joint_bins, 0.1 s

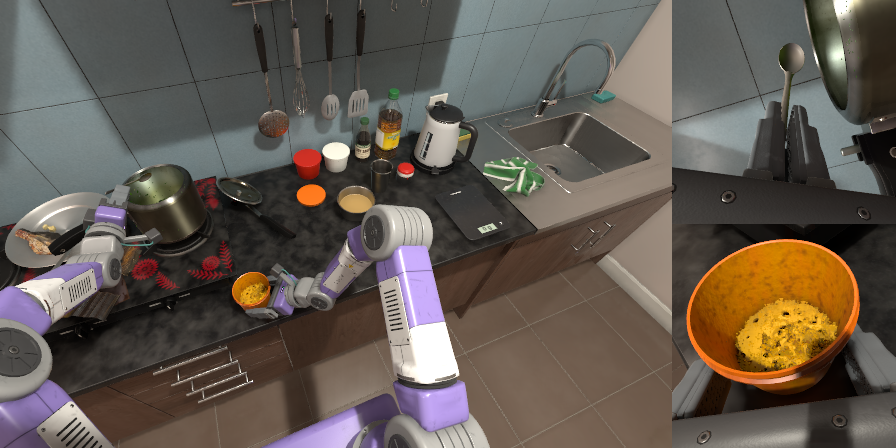R joints 5 59 4 114 126 36 -10, 505 25 844, 48 71 -52, 83 -56 0, 86. L joints 10 39 -2 90 -33 -39 68, 725 250 1126, 99 -16 -4, 4 46 -89, 8. Torso joints 228. Camera 42 -28 1663, 60 -23 -77, -36 -93 0

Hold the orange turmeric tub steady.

128 128 128 128 128 128 128 208 128 129 127 128 126 124 125 0 128
